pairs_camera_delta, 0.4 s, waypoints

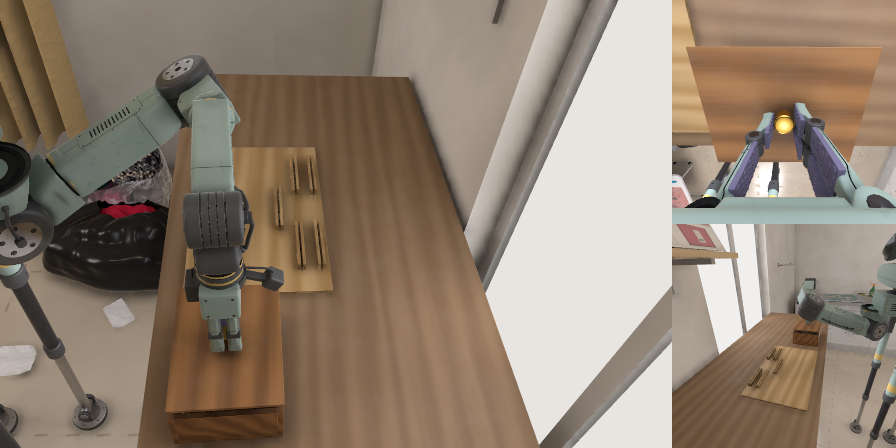R -167 164 863, -8 69 72, 11 72 -68, 24. Base. Camera 887, 8 -69 -72

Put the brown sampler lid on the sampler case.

position x=-1 y=+3 z=+3 rotation rx=-0.2 ry=-0.1 rz=+0.1 grip=-14
